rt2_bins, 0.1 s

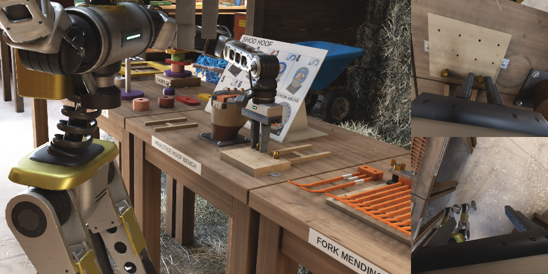R 352 -381 383, 0 0 -100, 0 -100 0, 110. L 363 262 35, 0 0 -100, -72 69 0, 28. Base. Camera 519 -1034 452, -22 93 -29, 97 24 4

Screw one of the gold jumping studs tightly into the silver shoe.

0 128 128 128 128 128 128 0 127 128 128 128 128 128 255 128 128 128
